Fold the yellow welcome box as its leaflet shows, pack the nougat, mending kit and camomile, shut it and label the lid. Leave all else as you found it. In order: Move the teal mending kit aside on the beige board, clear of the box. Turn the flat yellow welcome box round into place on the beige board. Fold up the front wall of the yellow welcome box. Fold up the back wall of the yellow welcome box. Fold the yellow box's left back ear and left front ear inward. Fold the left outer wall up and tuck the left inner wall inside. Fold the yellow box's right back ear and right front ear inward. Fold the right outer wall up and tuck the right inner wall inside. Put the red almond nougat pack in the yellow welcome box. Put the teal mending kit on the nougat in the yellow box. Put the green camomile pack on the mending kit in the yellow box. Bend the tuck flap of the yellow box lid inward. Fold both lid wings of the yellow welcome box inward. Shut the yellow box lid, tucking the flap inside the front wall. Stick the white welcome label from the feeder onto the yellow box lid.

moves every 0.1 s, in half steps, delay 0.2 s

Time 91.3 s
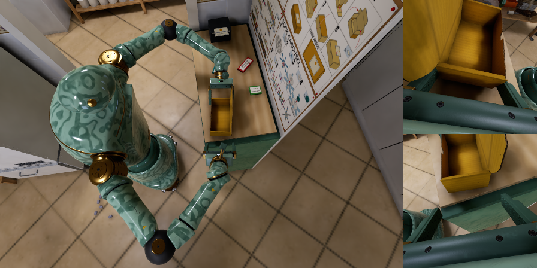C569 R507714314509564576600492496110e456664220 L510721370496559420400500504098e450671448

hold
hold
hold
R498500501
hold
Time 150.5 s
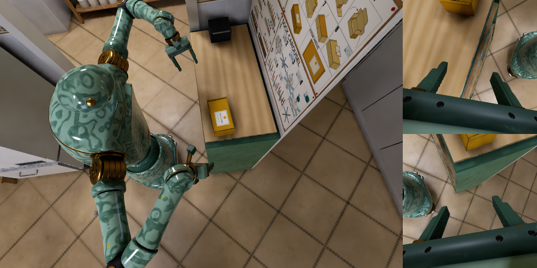C569 R485695285527588540596472498080e430657205 L471694411535588468407529477080e399661475

hold
R499500498
hold
hold
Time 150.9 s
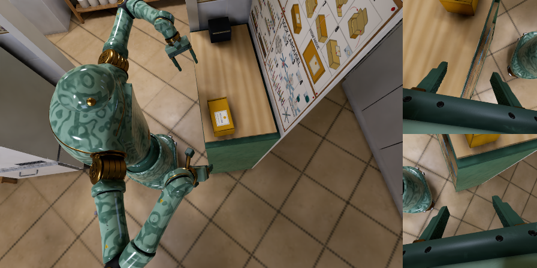C569 R486695285526588539596472499080e430657205 L471694411535588468407529477080e399661475

hold
hold
hold
hold
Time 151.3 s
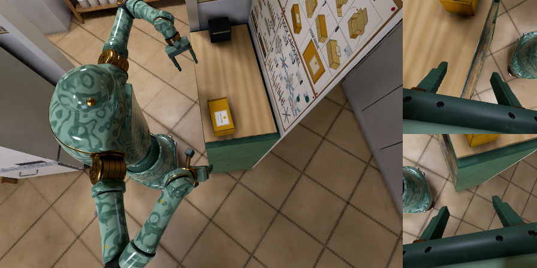C569 R486695285526588539596472499080e430657205 L471694411535588468407529477080e399661475

hold
hold
hold
hold
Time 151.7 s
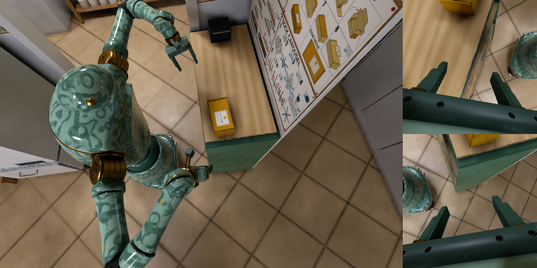C569 R486695285526588539596472499080e430657205 L471694411535588468407529477080e399661475

done
